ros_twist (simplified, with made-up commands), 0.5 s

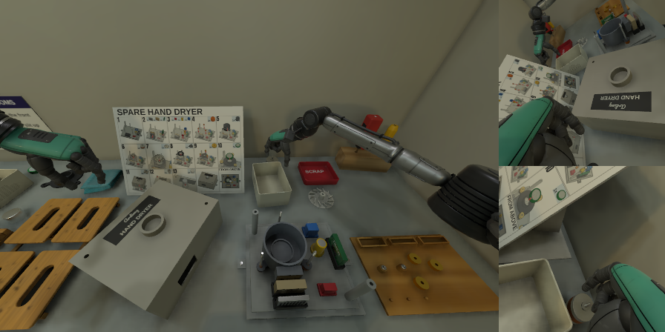R 638 -124 83, 0 0 -100, 73 68 0, 52, tips 15 1 125, 15 92 126, 6 44 74, -10 41 66, -21 39 59. L 421 366 194, -1 -1 -100, -27 96 0, 26, tips 15 -19 124, 15 -75 125, 7 -43 74, -10 -40 66, -21 -39 59. Base. Camera 145 -3 479, 75 -3 -66, -3 -100 0

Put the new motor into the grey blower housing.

right_twist: {linear: {x: 0.050, y: 0.004, z: -0.004}, angular: {x: 0.00, y: 0.00, z: -0.22}}
right_gripper: {position: 0.033}
right_thumb: {thumb_x: 0.001, thumb_y: 0.010, thumb_z: -0.001}
right_index: {index_x: 0.001, index_y: -0.010, index_z: -0.001}
right_middle: {middle_x: 0.000, middle_y: -0.001, middle_z: 0.000}
right_ring: {ring_x: 0.000, ring_y: -0.001, ring_z: 0.000}
right_little: {little_x: 0.001, little_y: 0.000, little_z: 0.003}
left_twist: {linear: {x: 0.000, y: 0.000, z: 0.000}, angular: {x: 0.00, y: 0.00, z: 0.00}}
left_gripper: {position: 0.026}
left_thumb: {thumb_x: 0.000, thumb_y: 0.000, thumb_z: 0.000}
left_index: {index_x: 0.000, index_y: 0.000, index_z: 0.000}
left_middle: {middle_x: 0.000, middle_y: 0.000, middle_z: 0.000}
left_ring: {ring_x: 0.000, ring_y: 0.000, ring_z: 0.000}
left_little: {little_x: 0.000, little_y: 0.000, little_z: 0.000}
cmd_vel: {linear: {x: 0.000, y: 0.000}, angular: {z: 0.000}}
